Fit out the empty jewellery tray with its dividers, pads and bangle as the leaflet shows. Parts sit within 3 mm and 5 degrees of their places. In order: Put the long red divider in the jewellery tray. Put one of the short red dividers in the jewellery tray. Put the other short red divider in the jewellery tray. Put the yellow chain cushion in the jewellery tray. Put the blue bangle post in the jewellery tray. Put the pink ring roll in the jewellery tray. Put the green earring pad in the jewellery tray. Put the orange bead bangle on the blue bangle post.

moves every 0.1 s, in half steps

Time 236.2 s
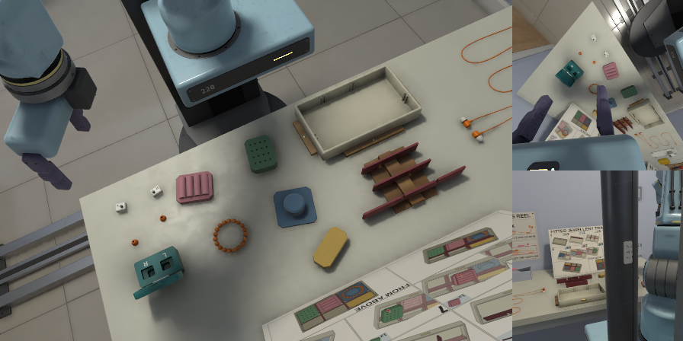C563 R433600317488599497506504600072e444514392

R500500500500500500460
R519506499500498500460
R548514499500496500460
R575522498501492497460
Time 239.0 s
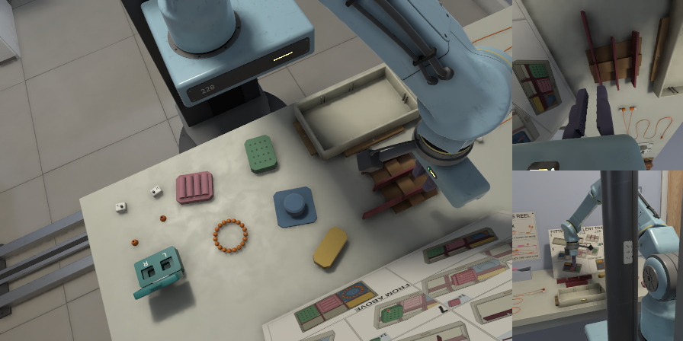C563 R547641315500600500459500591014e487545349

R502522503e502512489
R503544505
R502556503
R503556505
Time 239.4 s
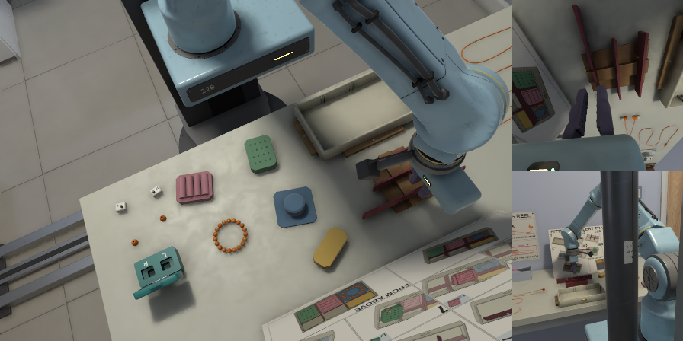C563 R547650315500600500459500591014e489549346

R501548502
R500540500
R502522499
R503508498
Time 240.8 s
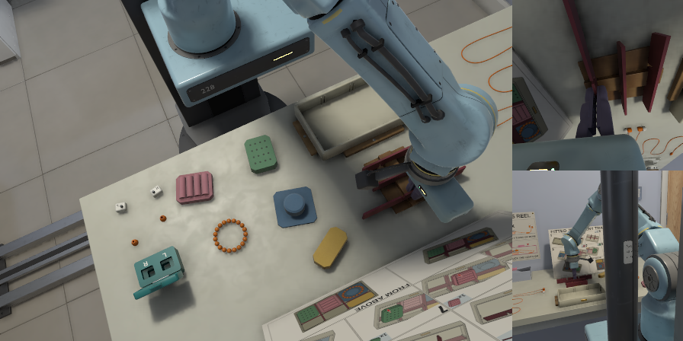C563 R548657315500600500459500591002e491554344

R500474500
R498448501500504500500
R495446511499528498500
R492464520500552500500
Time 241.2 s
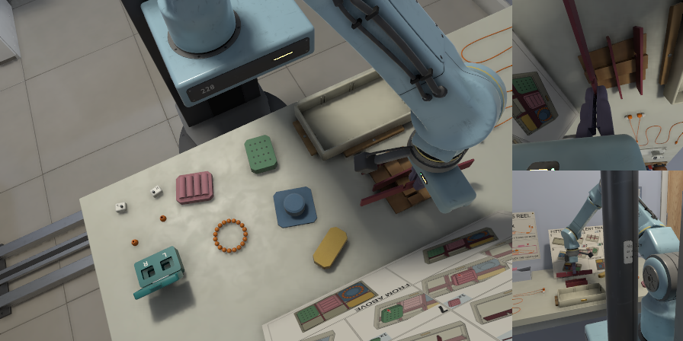C563 R547648317501600500472501596002e489548347

R489476527500566500500
R488482529500570500500
R487488531499572498500
R487494531499572498500
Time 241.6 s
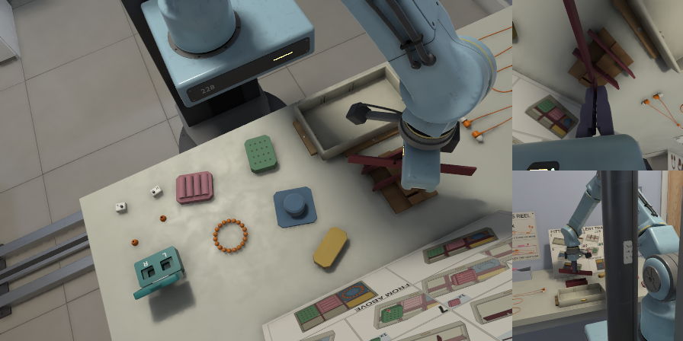C563 R544645323502600499525501597002e490541355

R487494528500570500500
R487496528502570499500
R487498528499570498500
R487498528499572498500
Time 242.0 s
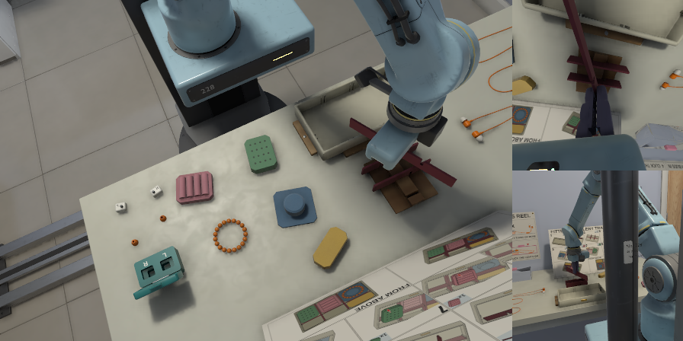C563 R541644329502600498571500570002e492536363

R490498528500572500500
R489498527500570500500
R487500528500570500500
R487500528500570500500
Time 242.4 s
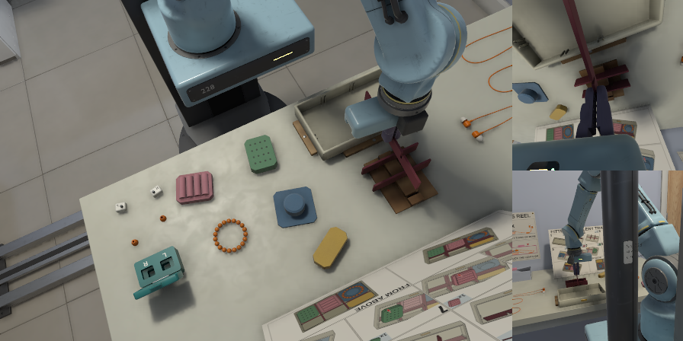C563 R539644335501600497597500524002e495533370

R487500528498572501500
R487500528498572501500
R487500528498570501500
R487502528500570500500
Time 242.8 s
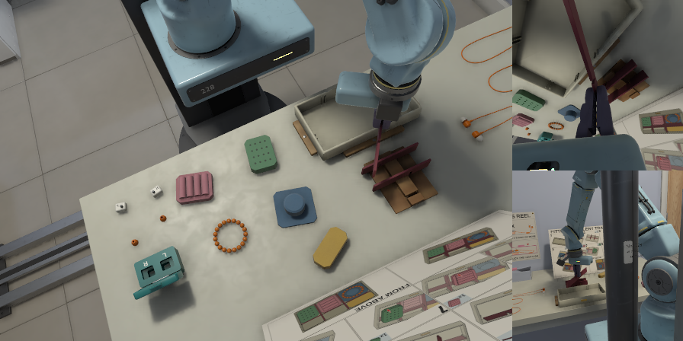C563 R536644341499600496595500470002e499530379

R487504531500570500500
R486504529498570501500
R485504532498570501500
R486506533498570501500
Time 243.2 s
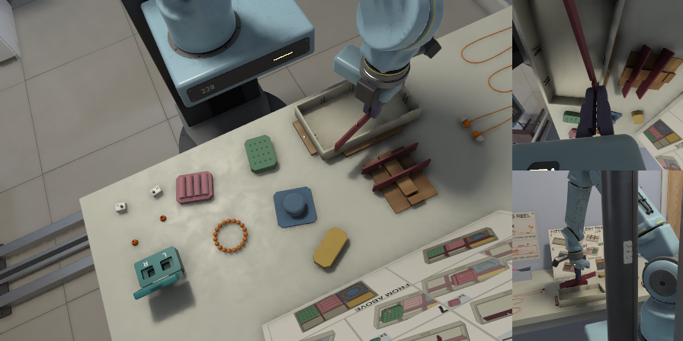C563 R533645347497600496571500430002e502529386

R487514531498562501500
R487520528500550500500
R491514516500528500500
hold
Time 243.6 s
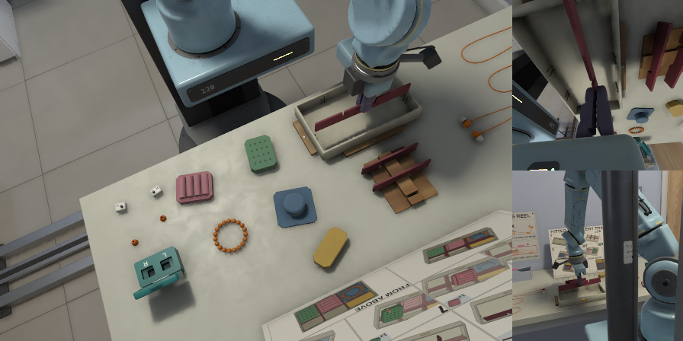C563 R530648352495600497541499409002e505530391

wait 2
R500502500500500500500
R498506501500502500500
R497510502
R498512501500502500500
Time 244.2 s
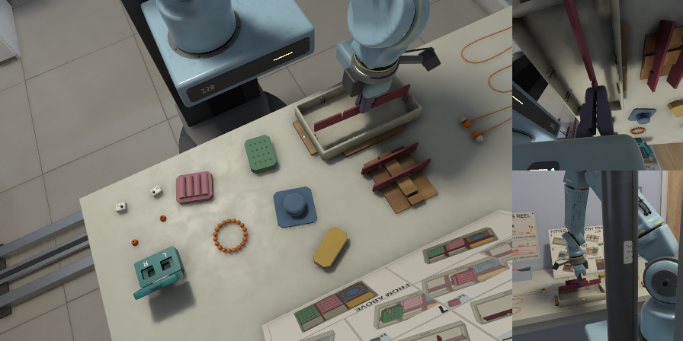C563 R530649352495600497540499409002e505530390

R501510502
R507506503
R508504504502500499500
R504506502502500496500
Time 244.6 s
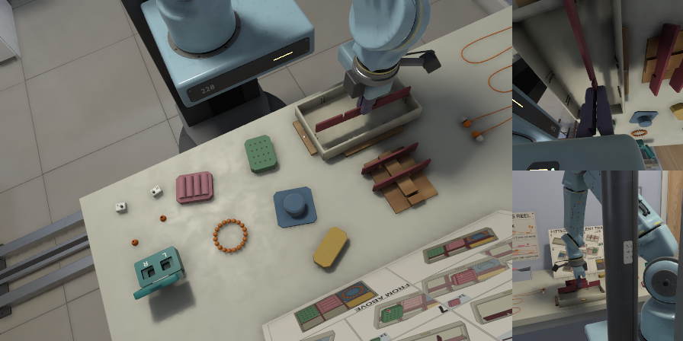C563 R531650353495600497540499408002e507531390

R500506500503500493500
R500506500503500493500
R500508500
R500510500501500497500
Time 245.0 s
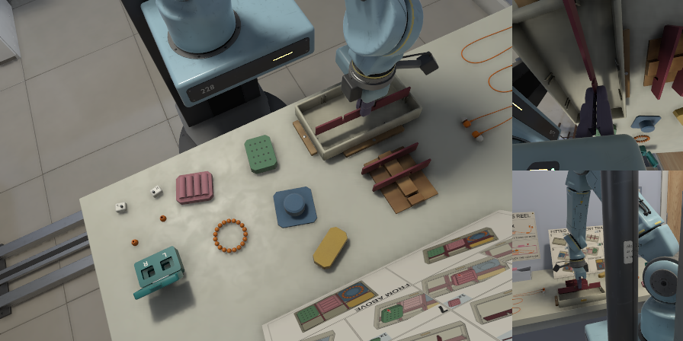C563 R531652353499600499540500408002e505531387

R500512500
R500510500
R500510500
R500508500
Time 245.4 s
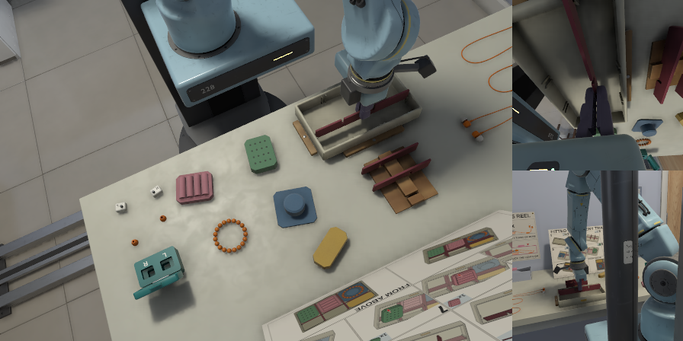C563 R531654353500600499540499408002e506532385

R499510498
R499510498
R500510500
R500508500
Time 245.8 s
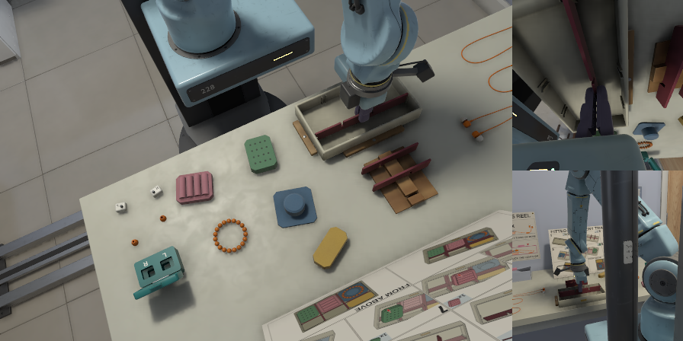C563 R531656353500600499540499408002e507533384

R500506500
R500504500
hold
hold
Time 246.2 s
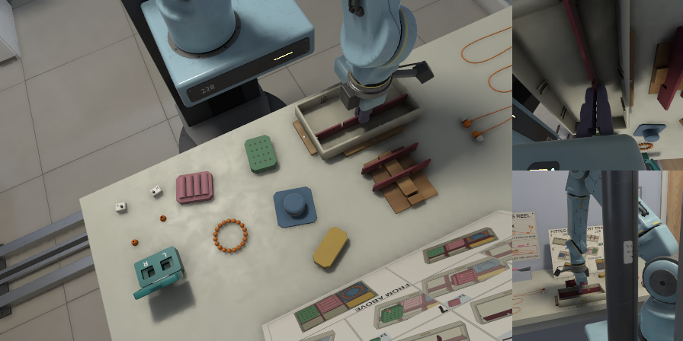C563 R531657353500600499540499408002e507534383

R500502500501500502510
R500502500500500500506
hold
hold
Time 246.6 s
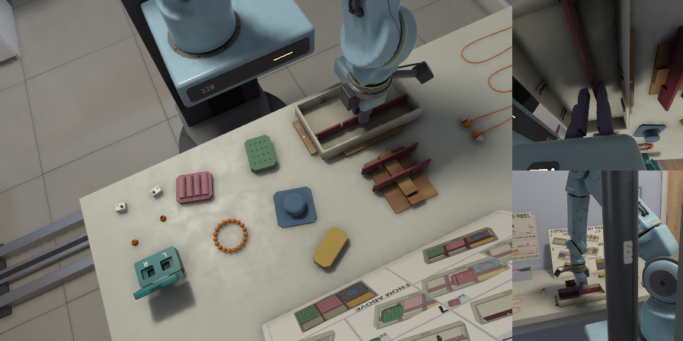C563 R531657353500600499540499408012e507534383

hold
hold
R501472497e482484509
R503448491
R512442468
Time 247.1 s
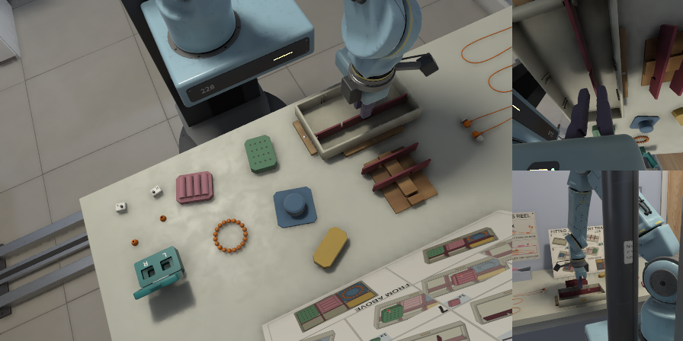C563 R531652352500600499540499408012e504531385

R525452444501500502503
R534472425
R536492421
R532508428
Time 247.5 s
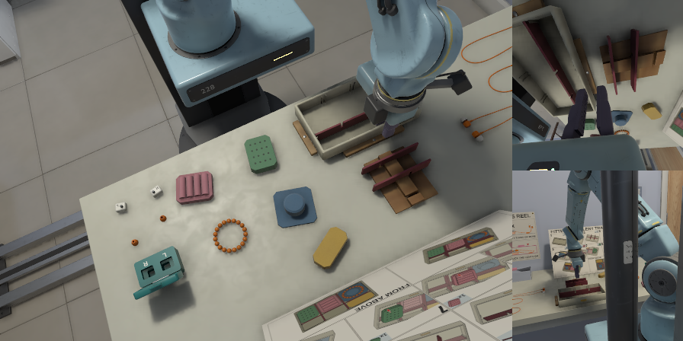C563 R538645335499600500540500408015e505533381

R522512447
R511508473499498498500
R504502492
hold
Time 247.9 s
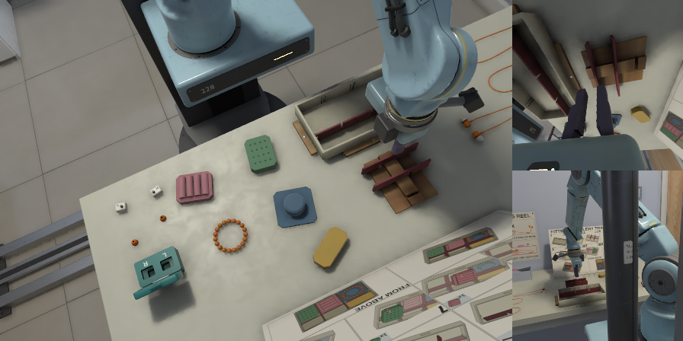C563 R541647330500600500540500409015e507537377

hold
R501524502
R501548502
R500552500
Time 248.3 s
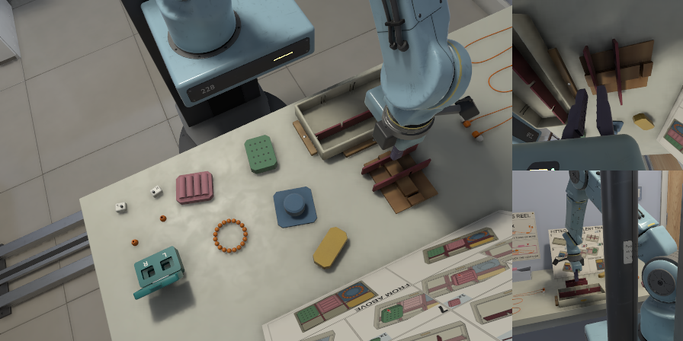C563 R541653330500600500540500409015e510540375

R500538500
R498522501
R499508503
R499500503
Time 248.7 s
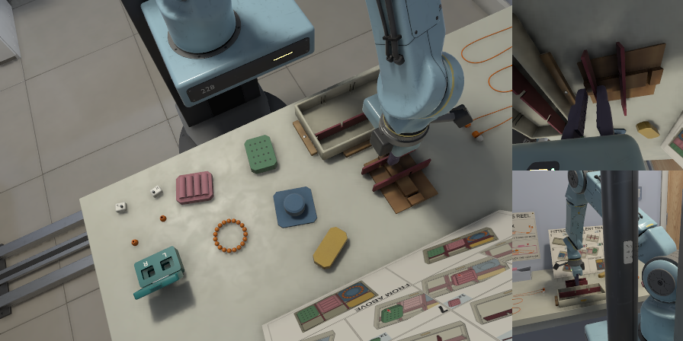C563 R541657331500600500540500409015e511543373

hold
hold
R500500500500500500485
hold
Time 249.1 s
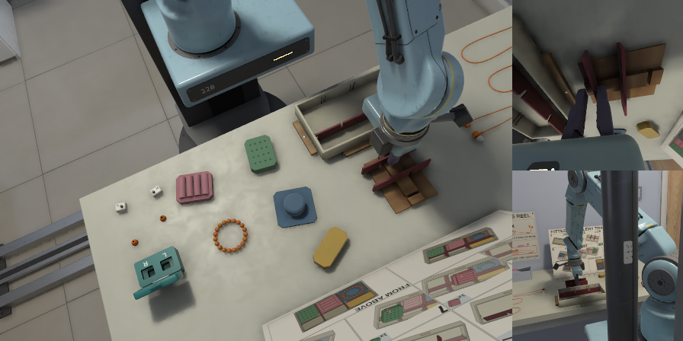C563 R541657331500600500540500409015e511543373

hold
hold
hold
hold
hold
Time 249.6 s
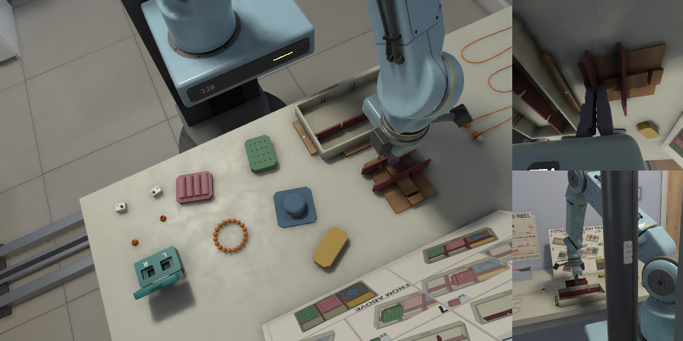C563 R541657331500600500540500409002e511543373

hold
R498470501500498500500
R495442503500492500500
R486438514498468501500
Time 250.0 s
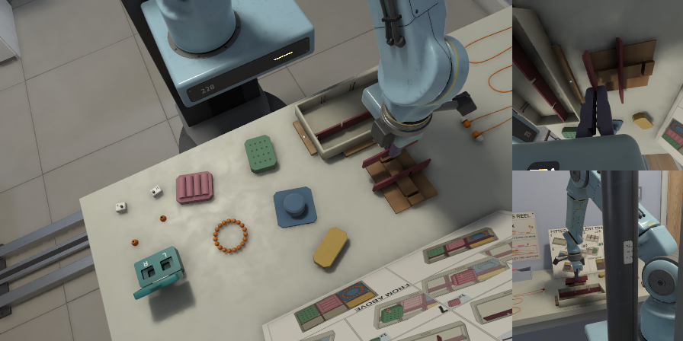C563 R540649331500600499546499411002e509539375

R476456526498442504500
R469472533498430504500
R468486536498430504500
R468494536498428504500
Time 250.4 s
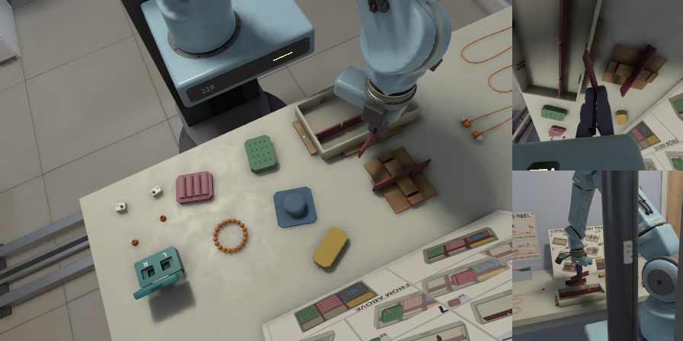C563 R533644339499600497584500445002e500531379

R468496536497428502500
R467500534497428502500
R470502534497430502500
R470504537496428501500
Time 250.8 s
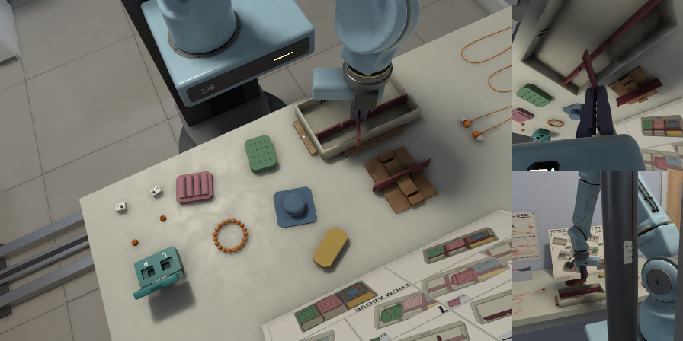C563 R527644346500600494600500497002e493527381

R467508537496430501500
R470516534497438499500
R474522529497450499500
R485516517498474501500
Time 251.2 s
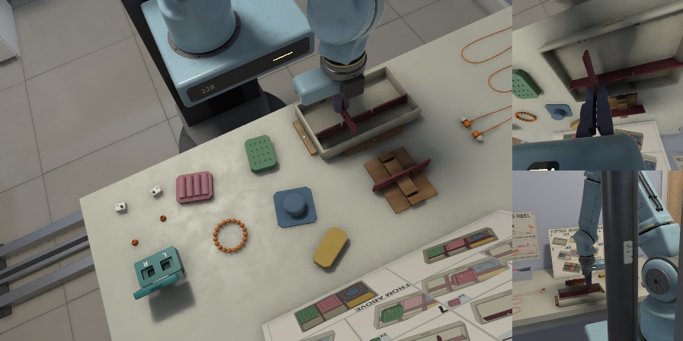C563 R520648353503600492592500538002e489524381

R494506506500492500500
hold
R500500500500500500500
hold
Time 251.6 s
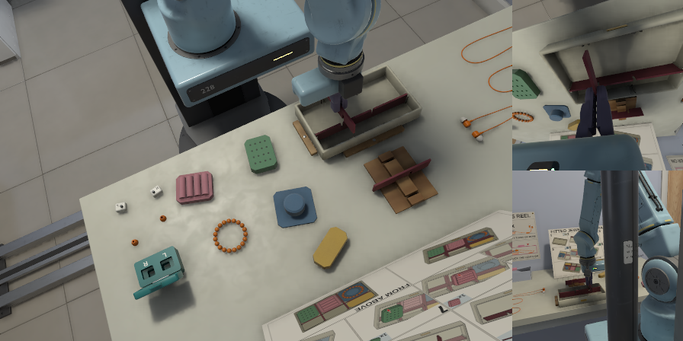C563 R520648353503600492592500540002e489525381

hold
R497504499
R496508498
R497510499
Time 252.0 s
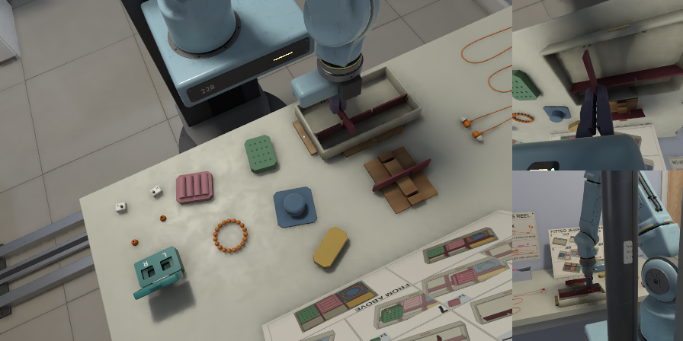C563 R520649353503600492592500540002e489525380

R500512500
R498510504
R497506507
R497502507504498499500
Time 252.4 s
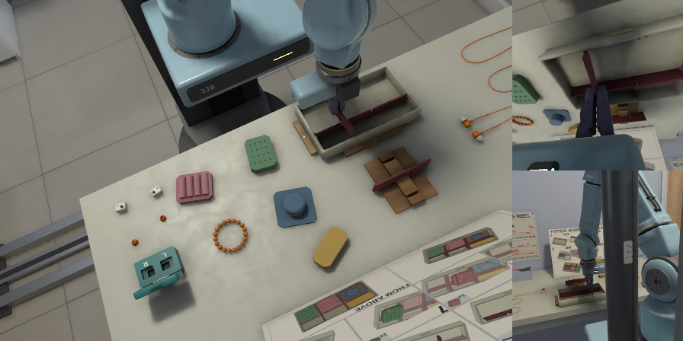C563 R519651354503600492592500540002e491526380

R499504503508498502500
R500506500509500503500
R500506500511500505500
R499508498
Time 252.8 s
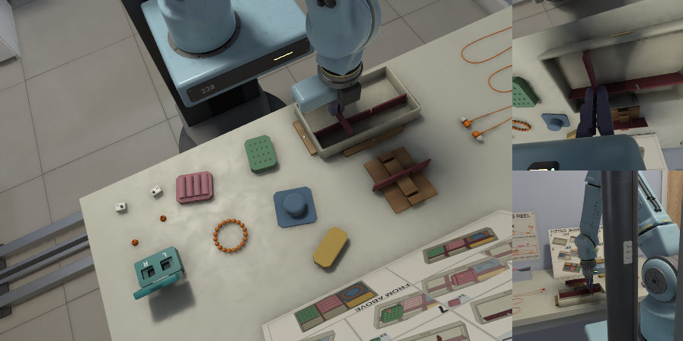C563 R519652354501600499591500540002e490527376

R501512497504500502500
R503512498
R501510497
R500508500
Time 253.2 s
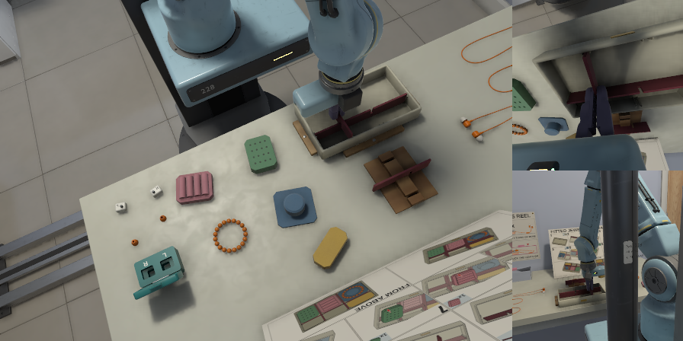C563 R519654354500600500591500540002e491529373

R500508500
R500510500
R500510500
R502508499
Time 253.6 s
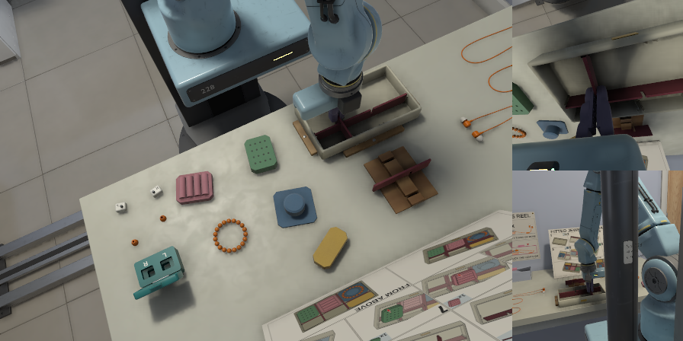C563 R520656354500600500591500540002e492530372

R502508499
R500508500
R500504500
hold
hold
R500500500
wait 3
R500500500500500500510
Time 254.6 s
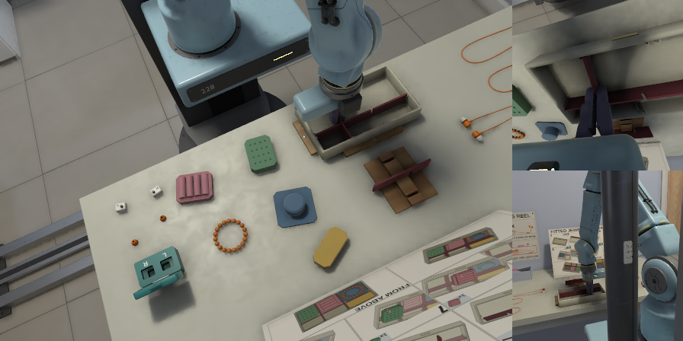C563 R520657354500600500591500540002e493531372

R500500500500500500506
hold
hold
hold
hold
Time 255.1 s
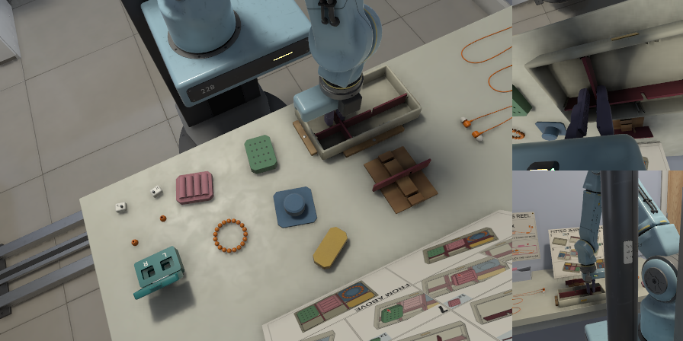C563 R520657354500600500591500540012e493531372

R502472499503508501500
R506446494506522501500
R514444478508542502500
R525460462511560502503
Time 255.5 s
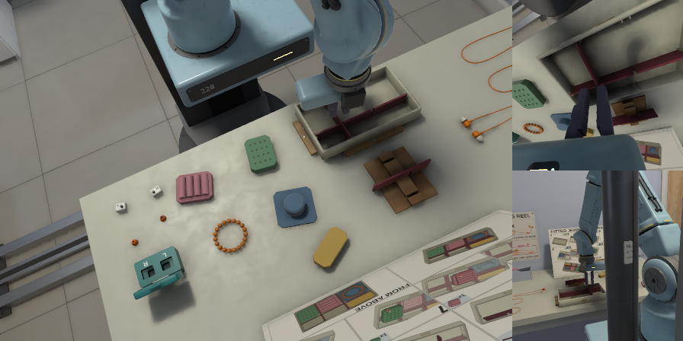C563 R521649352500600503597499524012e488527374

R529476454516568502500
R528486452516570499500
R530494451515568497500
R532498450516570494500
